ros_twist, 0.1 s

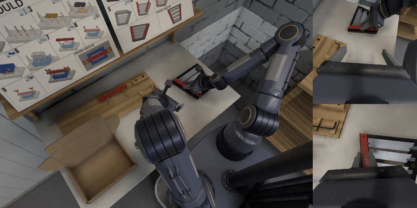R 441 -259 863, 65 10 -75, 14 -99 -1, 21. L 399 -74 977, 9 -70 -71, -99 -12 0, 110. Base. Camera 146 322 1755, 32 -36 -88, -70 -71 4

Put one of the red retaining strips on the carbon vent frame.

right_twist: {linear: {x: 0.020, y: 0.006, z: -0.005}, angular: {x: -0.03, y: 0.02, z: -0.04}}
right_gripper: {position: 0.000}
left_twist: {linear: {x: 0.000, y: 0.000, z: 0.000}, angular: {x: 0.00, y: 0.00, z: 0.00}}
left_gripper: {position: 0.110}
cmd_vel: {linear: {x: 0.000, y: 0.000}, angular: {z: 0.00}}
